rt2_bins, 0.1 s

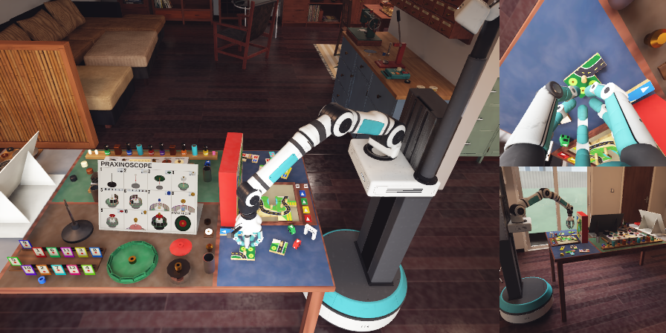R 649 346 854, -1 -1 -100, -11 -99 1, 23, tips 0 -19 147, 18 -6 147, 12 15 147, -11 16 147, -19 -6 147. Base. Camera 680 1213 1880, -3 -80 -60, -100 2 2

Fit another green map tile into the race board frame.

0 130 130 125 128 128 121 219 128 128 128 128 128 128 128 128 128 128 128 128 128 128 128 128 128 128
